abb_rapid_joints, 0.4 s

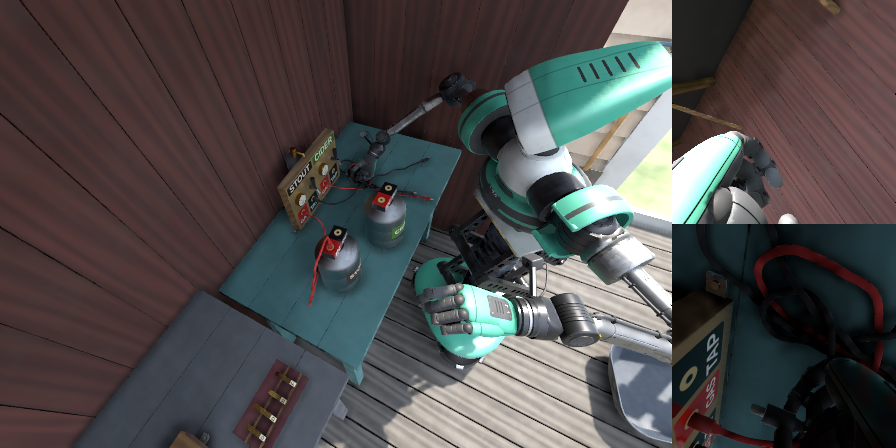R joints -44 73 17 94 135 -24 103, 445 -469 839, 89 45 -6, -5 -3 -100, 2, tips 18 37 105, 18 61 107, 6 45 62, -10 43 56, -22 42 51. L joints 99 99 -65 119 93 -23 10, 498 336 1339, 78 -27 -57, -53 19 -82, 14, tips 17 -27 106, 17 -68 107, 7 -44 74, -10 -40 66, -22 -39 59. Torso joints 286. Base. Camera 634 512 1898, -5 -58 -81, -96 24 -11
T_ROB_R: MoveAbsJ [-43.9,73.1,16.9,93.6,134.8,-24.3,102.7], vmax, fine, tool0;
T_ROB_R: g_MoveTo 1.7;
T_ROB_R: Set_thumb [18.3,36.6,104.8];
T_ROB_R: Set_index [18.1,61.2,107.1];
T_ROB_R: Set_middle [6.4,45.4,62.5];
T_ROB_R: Set_ring [-9.9,43.3,56.2];
T_ROB_R: Set_little [-21.6,41.7,51.2];
T_ROB_L: MoveAbsJ [99.3,98.8,-65.4,119.4,93.1,-23.3,10.0], vmax, fine, tool0;
T_ROB_L: g_MoveTo 14.1;
T_ROB_L: Set_thumb [17.0,-26.7,106.0];
T_ROB_L: Set_index [17.2,-67.8,107.3];
T_ROB_L: Set_middle [6.5,-43.7,73.8];
T_ROB_L: Set_ring [-10.2,-40.5,66.0];
T_ROB_L: Set_little [-21.7,-39.0,59.5];
Set_torso [285.5];
Set_base [0.0,0.0,0.0];

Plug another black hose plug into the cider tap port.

T_ROB_R: MoveAbsJ [-43.6,74.5,16.0,93.4,133.7,-23.9,106.2], vmax, fine, tool0;
T_ROB_R: g_MoveTo 0.6;
T_ROB_R: Set_thumb [20.3,49.6,97.8];
T_ROB_R: Set_index [21.0,47.2,99.1];
T_ROB_R: Set_middle [6.4,45.4,60.4];
T_ROB_R: Set_ring [-10.9,44.3,54.2];
T_ROB_R: Set_little [-21.6,42.7,49.2];
T_ROB_L: MoveAbsJ [99.2,98.8,-65.5,119.3,93.2,-23.3,9.9], vmax, fine, tool0;
T_ROB_L: g_MoveTo 14.0;
T_ROB_L: Set_thumb [17.0,-26.1,106.0];
T_ROB_L: Set_index [16.8,-67.8,107.2];
T_ROB_L: Set_middle [6.5,-43.9,73.7];
T_ROB_L: Set_ring [-10.3,-40.7,66.0];
T_ROB_L: Set_little [-20.9,-39.0,58.8];
